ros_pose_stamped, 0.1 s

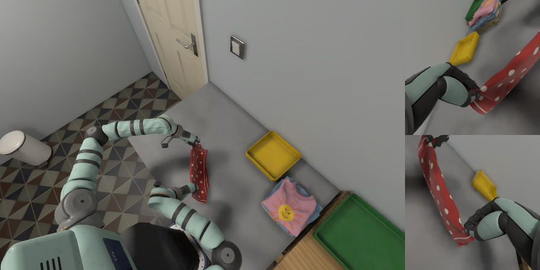R 396 108 114, 5 -1 -100, 99 -16 5, 0, tips 11 37 103, 17 43 105, 2 43 104. L 538 285 115, 4 -4 -100, -73 68 -5, 0, tips 11 -38 102, 17 -46 105, 3 -45 104. Base. Camera 394 -127 983, 22 43 -88, 78 -61 -11
right_pose: {position: {x: 0.3961, y: 0.1076, z: 0.1138}, orientation: {x: 0.760, y: 0.649, z: 0.018, w: 0.019}}
right_gripper: {position: 0.0000}
right_thumb: {thumb_x: 0.0111, thumb_y: 0.0370, thumb_z: 0.1029}
right_index: {index_x: 0.0171, index_y: 0.0431, index_z: 0.1047}
right_middle: {middle_x: 0.0021, middle_y: 0.0430, middle_z: 0.1042}
left_pose: {position: {x: 0.5378, y: 0.2853, z: 0.1146}, orientation: {x: -0.398, y: 0.917, z: -0.026, w: 0.009}}
left_gripper: {position: 0.0000}
left_thumb: {thumb_x: 0.0112, thumb_y: -0.0378, thumb_z: 0.1020}
left_index: {index_x: 0.0166, index_y: -0.0462, index_z: 0.1048}
left_middle: {middle_x: 0.0027, middle_y: -0.0454, middle_z: 0.1037}
base: {forward: 0.0000, left: 0.0000, turn_left: 0.000}

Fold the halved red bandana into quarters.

right_pose: {position: {x: 0.3956, y: 0.1081, z: 0.1150}, orientation: {x: 0.760, y: 0.649, z: 0.018, w: 0.019}}
right_thumb: {thumb_x: 0.0162, thumb_y: 0.0589, thumb_z: 0.0911}
right_index: {index_x: 0.0165, index_y: 0.0262, index_z: 0.0958}
right_middle: {middle_x: 0.0036, middle_y: 0.0360, middle_z: 0.1009}
left_pose: {position: {x: 0.5375, y: 0.2854, z: 0.1162}, orientation: {x: -0.398, y: 0.917, z: -0.025, w: 0.009}}
left_thumb: {thumb_x: 0.0154, thumb_y: -0.0570, thumb_z: 0.0915}
left_index: {index_x: 0.0169, index_y: -0.0292, index_z: 0.0965}
left_middle: {middle_x: 0.0037, middle_y: -0.0387, middle_z: 0.1006}
